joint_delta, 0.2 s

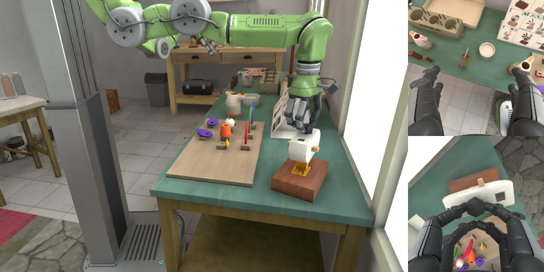R joints 8 36 50 1 34 -105 164, 650 -274 183, 0 0 -100, -74 -67 0, 24, tips 18 -21 146, 18 20 146, -18 6 142, -18 -5 141. L joints 62 -7 55 80 82 -135 95, 409 551 300, 57 2 -82, 4 -100 0, 126, tips 18 74 147, 18 -74 147, -18 -74 147, -18 74 147. Torso joints 792. Base. Camera 399 -1003 490, -4 91 -41, 100 2 -4

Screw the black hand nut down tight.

R500499501500501500500505t500497500i500503500m500503500r500497500 B500500500
